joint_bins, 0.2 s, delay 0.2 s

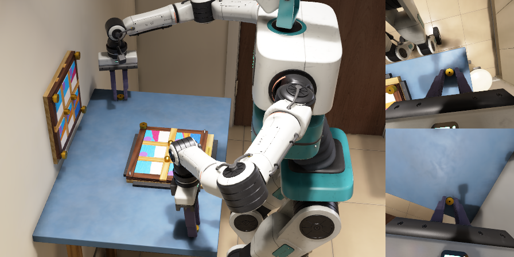R joints 75 32 -84 54 -99 81 -83, 596 -298 18, 0 0 -100, 97 25 0, 25. L joints 96 73 -124 133 -103 72 -123, 274 297 19, -11 1 -99, 7 100 0, 34. Torso joints 308. Base. Camera 174 1424 1207, 8 -79 -60, -99 -11 1

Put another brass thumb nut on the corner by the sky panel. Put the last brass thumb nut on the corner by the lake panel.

129 129 128 130 128 129 129 25 130 129 129 129 130 130 128 27 128 128 128 128
